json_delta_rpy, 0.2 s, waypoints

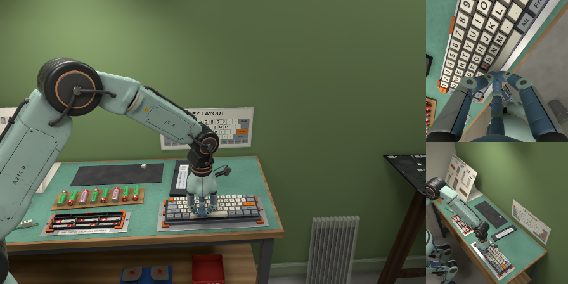R 338 -378 53, 0 1 -100, -98 -21 0, 0, tips 0 -7 148, 7 4 148, -7 4 148. Base. Camera -372 -505 716, 86 11 -50, 14 -99 1

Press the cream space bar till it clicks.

{"arm": {"position": {"x": 2.8, "y": -3.6, "z": -0.5}, "thumb": {"thumb_x": 0.0, "thumb_y": 5.5, "thumb_z": -3.1}, "index": {"index_x": -6.3, "index_y": -3.9, "index_z": -4.0}, "middle": {"middle_x": 6.5, "middle_y": -4.0, "middle_z": -4.2}}}
